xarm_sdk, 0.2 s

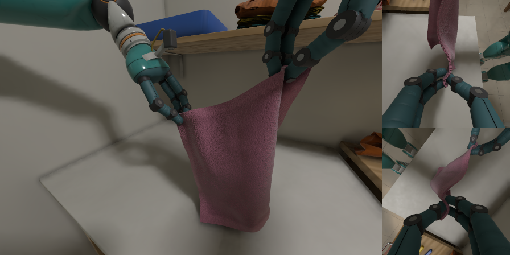R 411 6 1081, 9 16 -98, 76 63 18, 0, tips 0 -7 147, 12 6 147, -12 6 148. L 408 174 988, 0 -58 -81, -100 5 -3, 0, tips 0 6 147, 12 -7 148, -12 -7 148. Base. Head 26 24. Camera 192 40 1075, 82 40 -41, 43 -90 0
right.set_servo_cartesian([411.2, 5.5, 1080.6, 169.8, -3.8, 130.4])
right.set_gripper_position(0)
right.move_thumb(0.0, -6.7, 146.6)
right.move_index(11.5, 6.3, 147.3)
right.move_middle(-11.5, 6.3, 148.1)
left.set_servo_cartesian([408.4, 174.0, 987.9, -178.0, -35.7, -93.8])
left.set_gripper_position(0)
left.move_thumb(0.0, 6.4, 147.1)
left.move_index(11.5, -7.3, 147.6)
left.move_middle(-11.5, -6.7, 148.0)
base.move(0.0, 0.0, 0.0)
head.move(25.8, 24.1)

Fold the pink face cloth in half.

right.set_servo_cartesian([407.8, 6.3, 1074.4, 170.0, -5.4, 124.6])
right.set_gripper_position(3)
right.move_thumb(0.0, 6.0, 140.9)
right.move_index(11.5, -3.1, 143.1)
right.move_middle(-11.5, -5.2, 143.1)
left.set_servo_cartesian([404.9, 180.6, 991.7, -177.5, -32.3, -93.5])
left.move_thumb(0.0, -8.1, 140.5)
left.move_index(11.5, 3.8, 143.4)
left.move_middle(-11.5, 4.6, 143.2)
